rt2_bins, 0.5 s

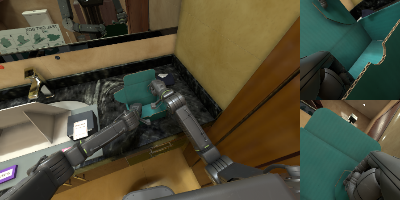R 590 -99 144, 54 28 -79, 81 8 58, 0, tips 18 37 67, 14 41 105, 5 37 62, -9 34 56, -18 32 50. L 538 -30 12, 22 -12 -97, -95 22 -24, 0, tips 18 -37 68, 14 -41 105, 5 -37 63, -8 -34 56, -19 -33 50. Base. Head -10 51. Camera 124 -13 639, 62 -11 -78, -17 -98 0

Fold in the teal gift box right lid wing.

0 75 104 121 126 144 138 255 128 128 128 128 128 128 128 128 128 128 128 128 128 128 128 128 128 128 128 128 128 255 128 128 128 128 127 128 128 128 128 128 128 128 128 128 128 128 128 128 128 128
